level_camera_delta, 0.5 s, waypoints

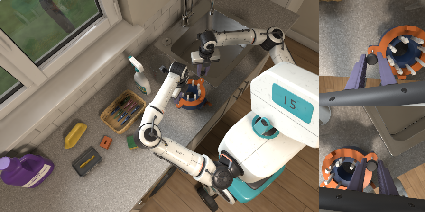R 148 1051 669, 0 100 1, 99 0 12, 25. L 15 1051 521, 0 100 0, 51 0 86, 25. Base. Camera 1211, -7 91 42, 100 8 0

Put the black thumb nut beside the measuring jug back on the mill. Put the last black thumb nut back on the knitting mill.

R503504497499500499475 L502503500500500500475 B500500500
